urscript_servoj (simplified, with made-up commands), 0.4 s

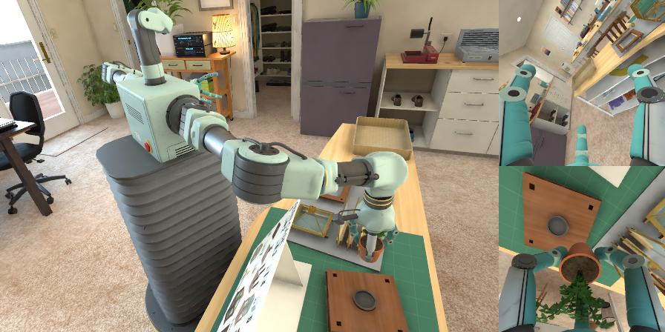R joints 71 107 -85 93 -111 87 112, 236 -672 166, 4 -1 -100, 88 48 3, 50, tips 0 -34 146, 26 15 146, -30 18 146. L joints 47 98 -68 117 2 41 123, 419 326 334, 57 -81 -13, -79 -50 -36, 142, tips 0 82 147, 71 -41 147, -71 -41 147. Torso joints 336. Base. Camera -286 -900 740, 50 69 -52, 78 -62 -7
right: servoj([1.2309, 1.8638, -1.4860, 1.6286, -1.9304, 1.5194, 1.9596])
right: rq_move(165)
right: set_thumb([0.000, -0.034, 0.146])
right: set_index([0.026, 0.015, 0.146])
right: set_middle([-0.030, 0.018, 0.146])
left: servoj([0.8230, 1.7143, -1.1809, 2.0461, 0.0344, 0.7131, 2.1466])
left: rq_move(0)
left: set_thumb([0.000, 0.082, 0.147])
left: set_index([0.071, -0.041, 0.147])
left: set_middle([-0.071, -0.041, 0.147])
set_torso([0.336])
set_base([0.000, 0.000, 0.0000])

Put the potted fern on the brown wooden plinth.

right: servoj([1.2779, 1.8868, -1.7707, 1.5050, -1.7838, 1.2409, 1.9583])
right: rq_move(192)
right: set_thumb([0.000, -0.022, 0.143])
right: set_index([0.013, 0.008, 0.141])
right: set_middle([-0.016, 0.008, 0.141])
left: servoj([0.8226, 1.7125, -1.1831, 2.0444, 0.0356, 0.7134, 2.1427])
set_torso([0.337])
set_base([0.000, 0.000, 0.0002])
